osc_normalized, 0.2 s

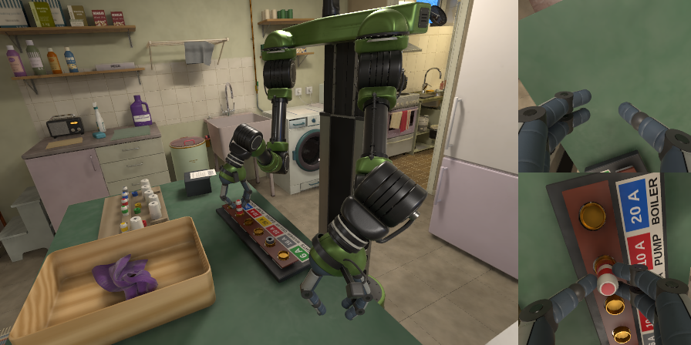R 475 -32 80, -5 1 -100, -96 27 5, 15, tips 0 -16 146, 12 17 147, -12 16 146. L 598 471 113, 0 0 -100, 77 -63 0, 30, tips 0 24 145, 12 -23 147, -12 -23 147. Base. Camera 902 685 529, -55 -74 -38, -78 62 -7

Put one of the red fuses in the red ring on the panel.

[0.004, -0.003, 0.077, 0.000, 0.000, 0.000, 0.64, 0.000, -0.021, 0.002, 0.000, 0.020, 0.002, 0.000, 0.023, 0.001, 0.000, 0.000, 0.000, 0.000, 0.000, 0.000, 0.52, 0.000, 0.000, 0.000, 0.000, 0.000, 0.000, 0.000, 0.000, 0.000, 0.000, 0.000, 0.000]
